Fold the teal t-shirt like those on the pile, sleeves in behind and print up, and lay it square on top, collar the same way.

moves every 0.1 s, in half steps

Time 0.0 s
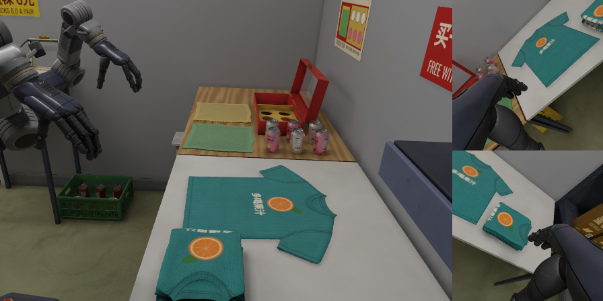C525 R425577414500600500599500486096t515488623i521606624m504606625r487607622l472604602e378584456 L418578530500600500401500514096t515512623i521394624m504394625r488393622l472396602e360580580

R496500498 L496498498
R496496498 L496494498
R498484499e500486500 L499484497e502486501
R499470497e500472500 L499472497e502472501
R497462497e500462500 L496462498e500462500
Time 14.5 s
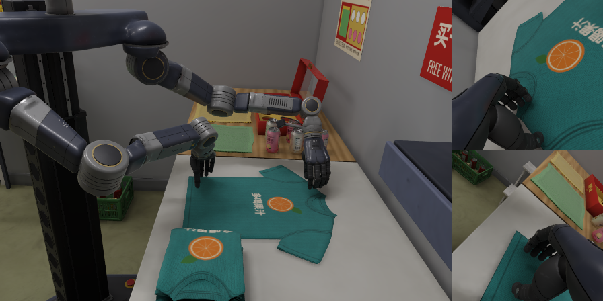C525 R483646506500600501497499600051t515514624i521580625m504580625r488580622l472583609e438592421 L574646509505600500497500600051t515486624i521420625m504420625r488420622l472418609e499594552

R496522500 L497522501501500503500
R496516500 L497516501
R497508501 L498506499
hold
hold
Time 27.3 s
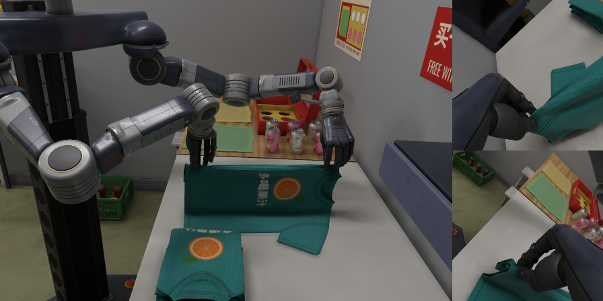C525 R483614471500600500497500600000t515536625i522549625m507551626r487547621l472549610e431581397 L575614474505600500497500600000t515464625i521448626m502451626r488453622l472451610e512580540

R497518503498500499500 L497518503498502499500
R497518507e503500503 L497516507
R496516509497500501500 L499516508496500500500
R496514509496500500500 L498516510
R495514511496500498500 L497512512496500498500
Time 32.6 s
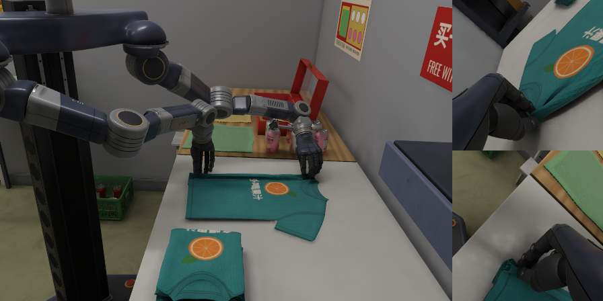C525 R482648522501596471497529596000t515536625i521551626m507552626r487551622l471553610e444583447 L574648525510595471497529596001t515463624i521447626m503448626r487449622l471447610e497595553

Rt500479500i499525501m498522500r499527501l501525500 L496494500502500501500t499523500i500478500m501478500r499472500l500475500
R497496503t500473501i499521499m499518499r501517499l502516499 L495494502t499527501i500479499m501483500r501481499
Rt500485500i499513499m499511499r501509498l502508499 Lt500514500i500487499m501489500r502491499l502492499
R497496501t500496500i500505499l501505499 L495496502t500503500r501497499l501495499
R497496501503500499500 Lt500499500i500498500m500497500l501497499
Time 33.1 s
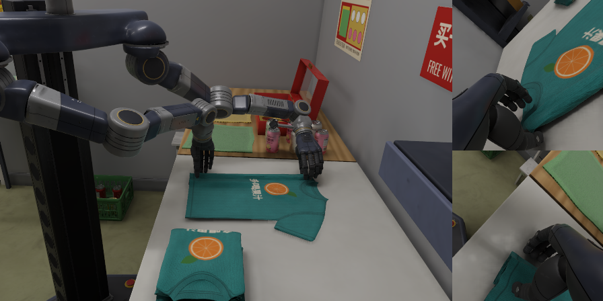C525 R482648522501596471497529596049t515514624i521578625m504578625r488578622l473579610e444582448 L574647525510595472497529596048t515486625i521422625m504423626r488422622l472421610e497595553

R497496501t500501500e503494499 L496496500502500501500
R497496501 L496496500
R499496502500502500500 L497494503
R497496501
R497496501
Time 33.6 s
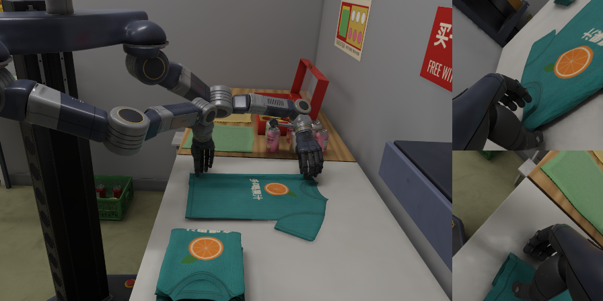C525 R482647523501596472497528596048t515515624i521578625m504579625r487579621l473581609e444581447 L573647526509596473496528596048t515485625i521421625m504422626r488421621l473419609e497595553

L496496500
hold
hold
hold
R496492498503500499500 L496490498502502501500
R496484498504500500500 L496482498506502502500
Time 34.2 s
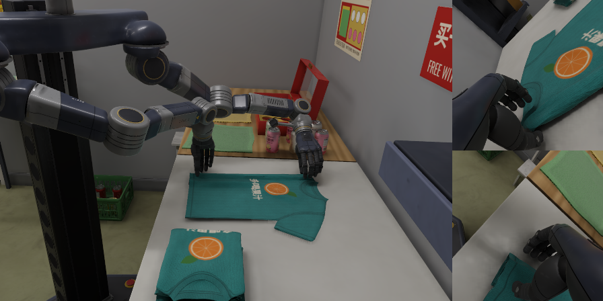C525 R482646523501596473497527596048t515515624i521578625m504579625r487579621l473581609e444581447 L573646526509596473497527596048t515485625i521421625m504422626r488421621l473419609e497595554

R497476497506500500500 L495474496507502503500e502486510
R498470495509498499500 L495468496507502503500
R499468493509498499500 L496466494507500503500
R498470490508500501500 L496466490509500504500
R495472485508500501500 L498470484510500502500
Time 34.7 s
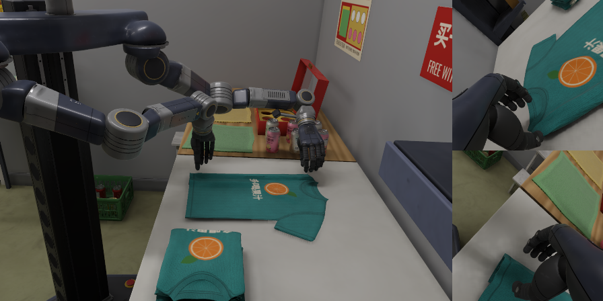C525 R482639522501598480497520598048t515515624i521578625m504579625r487579621l473581609e445581441 L573639525506598481497520598048t515485625i521421625m504422626r488421621l473419609e497592556

R497474475509500499500 L499472476509500499500
R498476462509500499500 L496474462509500499500
R498478452508500501500e496502448 L497478449509500499500
R500482444508500501500e492502442 L498482443506500500500
R501486440508500501500 L499484441506500500500
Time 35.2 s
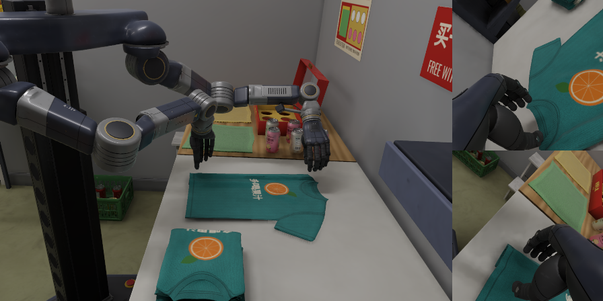C525 R482632511501599489497511599048t515515624i521578625m504579625r487579621l473581609e443582427 L573633514505599489497511599048t515485625i521421625m504422626r488421621l473419609e498592555

R500492444506500500500 L500490444507500499500
R498496447506500500500 L499496445507500499500
R499500450506500500500 L499500450506500500500
R499502450506500500500 L499500450506500500500e517492481
R500504448506500500500 L499502450506500500500e517492481
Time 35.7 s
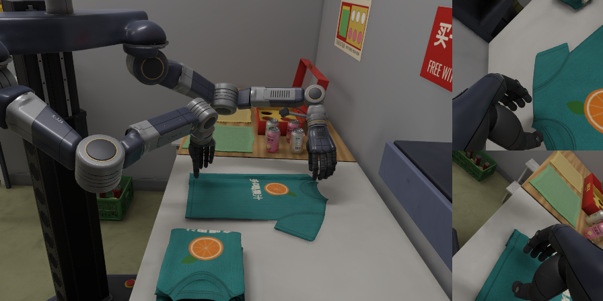C525 R483632496501600495497505600048t515515624i521578625m504579625r487579621l473581609e438586413 L574632499505600496497504600048t515485625i521421625m504422626r488421621l473419609e502591550

R499508450506500500500 L497506449504500500500e516496478
R500510452 L498508452504500500500
R498510458504500502500 L498510458504500500500
R499510467 L498510469503500499500
R498508478503500499500 L496506479
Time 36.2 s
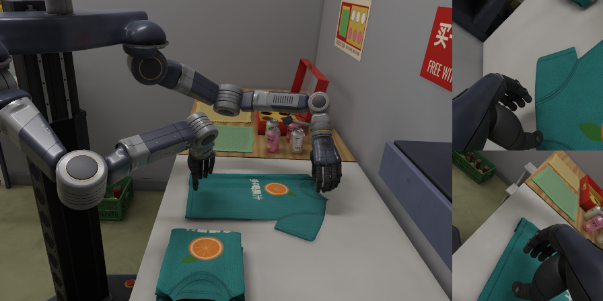C525 R483635484500600500497500600048t515515624i521578625m504579625r487579621l473581609e432590405 L574635487505600500497500600048t515485625i521421625m504422626r488421621l473419609e505591545

R498504488 L498502490
hold
hold
hold
hold
R496508498 L496506498
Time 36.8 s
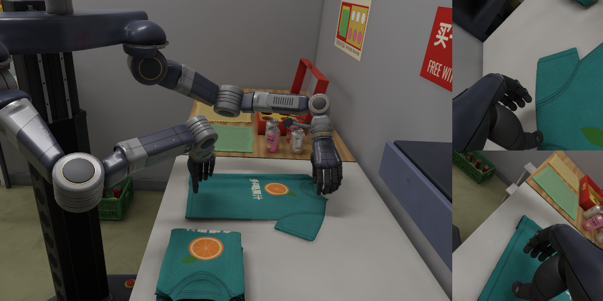C525 R483635483500600501497499600048t515515624i521578625m504579625r487579621l473581609e431591404 L574636485505600500497500600048t515485625i521421625m504422626r488421621l473419609e505591544

R497516497 L496516498502500501500
R499522497e501502503 L497522497
R499528497 L499524497
R499528497498500499500 L498528499
R497528497 L496528498
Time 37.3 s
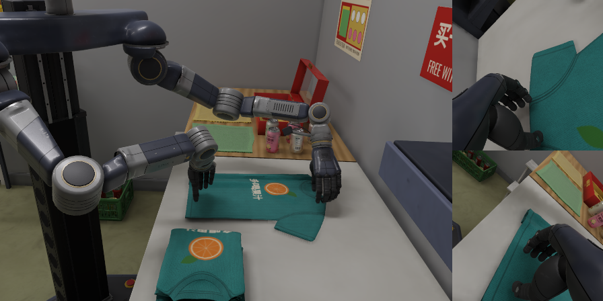C525 R484643482500600500497500600048t515515624i521578625m504579625r487579621l473581609e430593405 L574643485504600501497499600048t515485625i521421625m504422626r488421621l473419609e505593542

R497528497 L497526497
R498528495500500500500 L499526497500500500500
R499524497 L499522497
R499518497 L498518499
R498510499 L496508500500500500500
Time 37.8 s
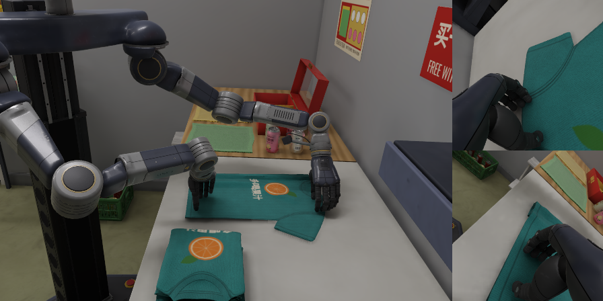C525 R484650481500600500497500600048t515515624i521578625m504579625r487579621l473581609e429596406 L574650484504600501497499600048t515485625i521421625m504422626r488421621l473419609e504595540

L496500500
hold
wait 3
R496500498 L498500499
R496502498
L496500500
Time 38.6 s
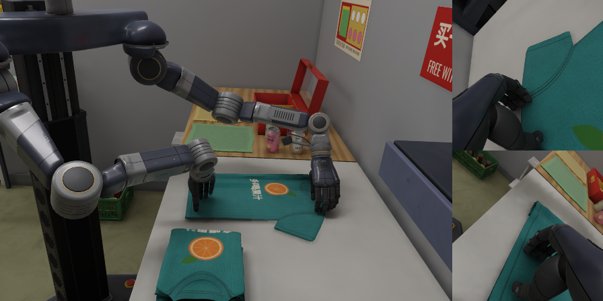C525 R484650481500600500497500600048t515515624i521578625m504579625r487579621l473581609e428597406 L574650484504600501497499600048t515485625i521421625m504422626r488421621l473419609e504596539

R497502501 L496502500
R497502501
R497502501
R498502499 L498502499
R498502499
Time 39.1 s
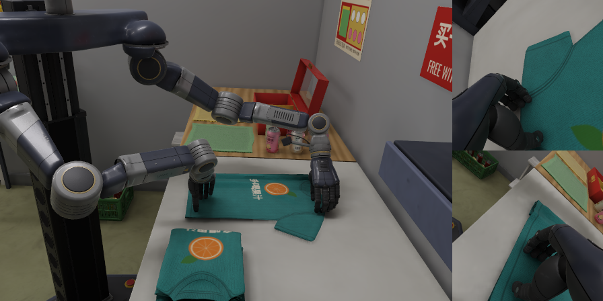C525 R484651481500600500497500600048t515515624i521578625m504578625r487579621l473581609e428597406 L574650484504600501497499600048t515485625i521422625m504422625r488421621l473419609e504596539

R498504499 L497502501
L497504501
Rt500501500m501500501 Li501500500m500499500
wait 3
Rt500502500i500499500m500498500r500498500 Lt500498500i500502501m500501500r500502500l500502500
Rt500505500i500495500m500495500r500495500l500496500 Lt500494500i500505500m500505500r500505500l500505500
Ll500505500
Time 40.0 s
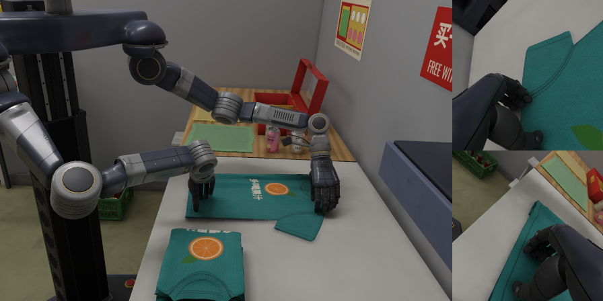C525 R484651481500600500497500600045t515516624i521577625m504577625r487577622l473580609e428597406 L574650484504600500497500600045t515483625i521423626m504423625r488423621l473422609e504596539

Rt500505500i500495500m500495500r500495500l500496500 L497506501t500495500i500506500m500505500r500505500l500505500
Rt500504500i500496500m500495500r500495500l500496500 Lt500495500i500505500m500505500r500505500l500505500
Rt500504500i500496500m500495500r500495500l500496500 Lt500495500i500505500m500505500r500505500l500505500
Rt500504500i500496500m500495500r500495500l500496500 Lt500495500i500505500m500505500r500505500l500505500
Rt500505500i500496500m500495500r500495500l500496500 Lt500495500i500505500m500505500r500505500l500505500
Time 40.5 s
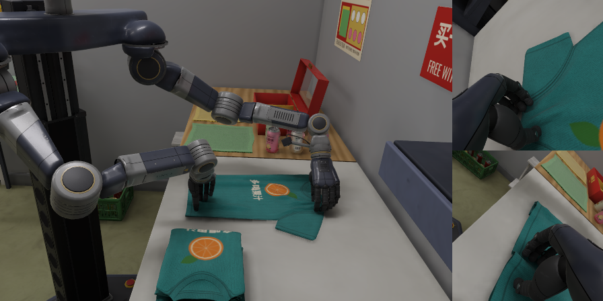C525 R484651481500600500497500600034t515521624i521570625m504569625r488569622l472573609e429597407 L574650484504600500497500600031t515477625i521429625m504431625r488431621l472430609e504596539

Rt500505500i500496500m500495500r500495500l500496500 Lt500494500i500505500m500505500r500505500l500505500
Rt500505500i500496500m500495500r500495500l500495500 Lt500494500i500506500m500505500r500505500l500505500
Rt500506500i500496500m500495500r500495500l500495500 Lt500494500i500505500m500505500r500505500l500505500
Rt500506500i500496500m500495500r500495500l500494500 Lt500494500i500506500m500505500r500505500l500505500
Rt500506500i500496500m500495500r500495500l500494500 Lt500494500i500506500m500505500r500505500l500505500
